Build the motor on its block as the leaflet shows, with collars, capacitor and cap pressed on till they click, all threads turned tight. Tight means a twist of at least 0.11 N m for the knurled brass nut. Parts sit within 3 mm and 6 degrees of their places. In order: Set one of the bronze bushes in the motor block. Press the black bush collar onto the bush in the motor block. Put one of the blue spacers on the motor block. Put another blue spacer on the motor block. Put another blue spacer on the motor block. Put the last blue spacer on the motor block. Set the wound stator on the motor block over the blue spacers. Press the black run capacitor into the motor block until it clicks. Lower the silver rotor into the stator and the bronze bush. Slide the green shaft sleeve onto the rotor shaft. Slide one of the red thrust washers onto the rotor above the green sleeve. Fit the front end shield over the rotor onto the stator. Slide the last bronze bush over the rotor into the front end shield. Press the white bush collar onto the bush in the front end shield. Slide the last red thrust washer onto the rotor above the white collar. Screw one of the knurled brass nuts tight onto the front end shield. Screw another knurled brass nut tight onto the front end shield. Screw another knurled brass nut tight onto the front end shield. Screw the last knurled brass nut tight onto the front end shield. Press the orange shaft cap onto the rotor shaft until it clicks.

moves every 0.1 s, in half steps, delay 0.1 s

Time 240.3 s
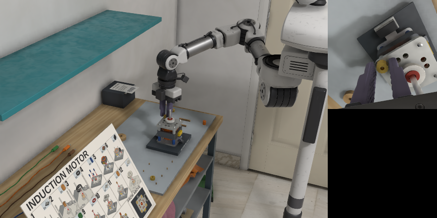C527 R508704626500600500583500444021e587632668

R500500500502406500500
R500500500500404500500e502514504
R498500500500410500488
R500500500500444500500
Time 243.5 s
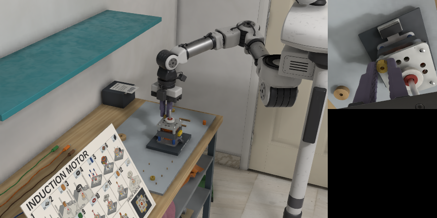C527 R508704626500600500583500445016e587632668

R500500500500512500500e498490496
R500502500500524500500
R500500500500528500500
R500500500500524500500
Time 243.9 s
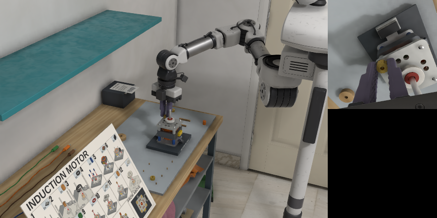C527 R508704626500600500575500434016e587630667

R500500500500514500500
R500500500500506500500
hold
hold
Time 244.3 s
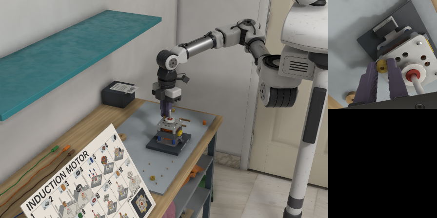C527 R508704626500600500571500429016e587630667

R500500500500508500500
R500502500500516500500e498480494
R500502498500520498500e490418470
R500502498500520498500e484374446
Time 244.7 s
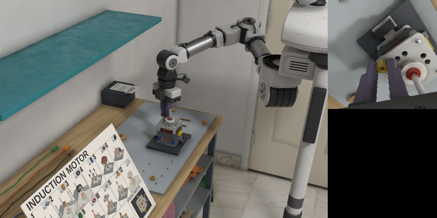C527 R508704626500600500563500422016e587623665

R500502500500514500500e486400450
hold
R500500500500502500500
hold
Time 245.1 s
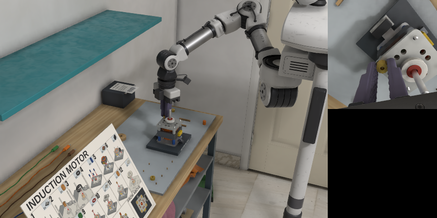C527 R508704626500600500559500419016e585610658

R500500500500502500510
R500500500500500500505
hold
R500500500500474500500e504534520
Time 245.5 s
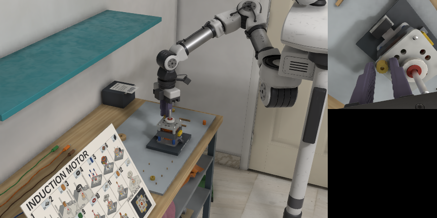C527 R508704626500600500559500419021e585610659

R500500498500434500500e512596548
R500500502500408500500e512608548
R500502502500400500500
R500500500502400502500
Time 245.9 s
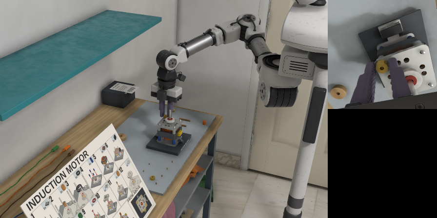C527 R508704626500600500594499466021e587627667

R500500500502400502486
R500500500500424500500e500514504
R500500500500464500500
hold
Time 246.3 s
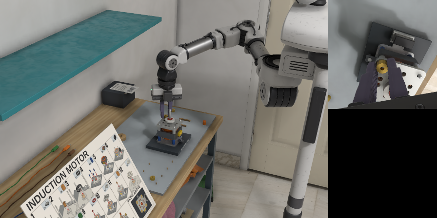C527 R508704626500600500598500517016e587631668

hold
R500500500500516500500
R500500500500540500500
R500500500500556500500
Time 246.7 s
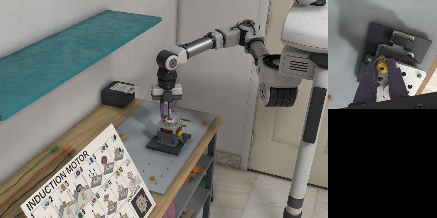C527 R508704626500600500600500505016e587630667

R500500500500562498500e496482494
R500500500500562498500
R500500500500562500500
R500500500500546500500
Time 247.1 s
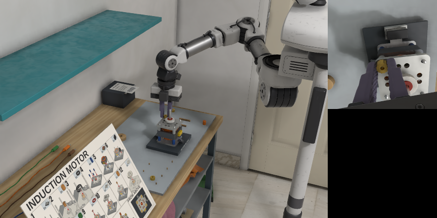C527 R508704626500600500592500461016e587627666

R500500500500522500500
hold
hold
R500500500498500500510
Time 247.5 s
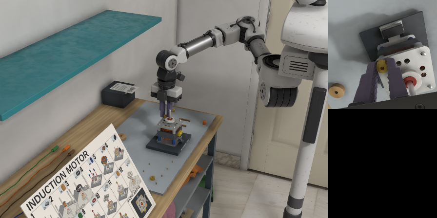C527 R508704626500600500588500453016e587627666

R500496500498500502505
R500478500
R502458500500500500500e508474492
R500446500
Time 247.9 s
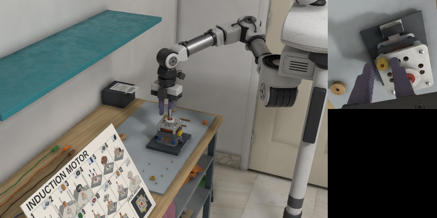C527 R508699626500600499588500453020e588625666

R498442500500498500510e506486496
R494448496500492500500e496498498
R486460488500482500500
R470478474500464500500
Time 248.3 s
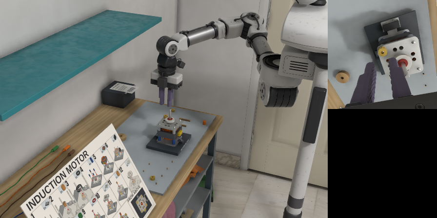C527 R506688625500600500592500461030e588623665

R456496462500446500500
R444516454500430500500
R438530450502420500500e416532486
R436542446500418502500e414536480
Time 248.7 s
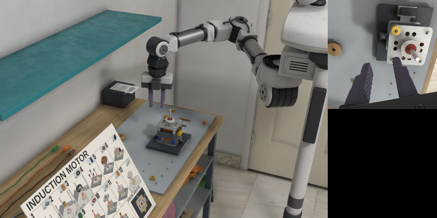C527 R494692615500600500599500513030e573628663

R434550444500418502500e414542476
R434558446500418502500e416546472
R434562446500416502500e418548466
R436562446500416502500e426548464
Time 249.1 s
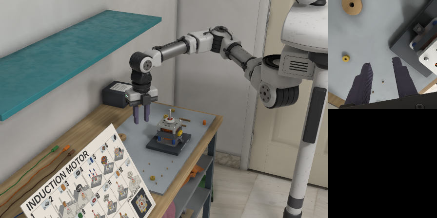C527 R482703604500600500579500562030e555638657

R436560446500418502500e428544458
R442558450500426502500e434540456
R450554458500436502500
R464546470500454502500
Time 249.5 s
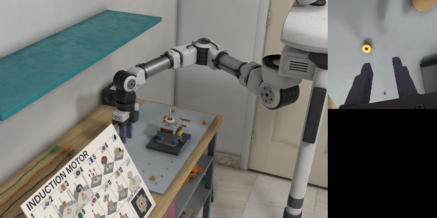C527 R469715594501600500535500594030e541647648

R478538482500472502500
R490522492500488502500
R498510498
hold
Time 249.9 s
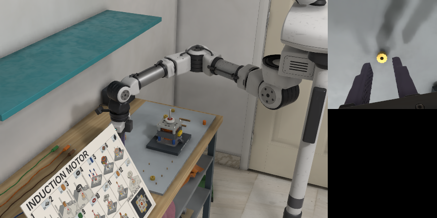C527 R466721591500600500522500597030e538651646

hold
R500500500
hold
R500502500
R498518500
R496532500
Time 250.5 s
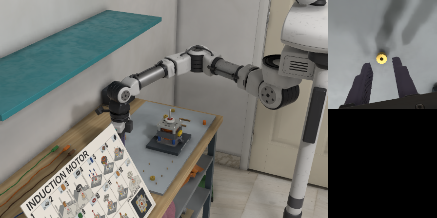C527 R466722592500600500523500597030e538651646

R496530500
R496520500e494502498
Re496496496
hold
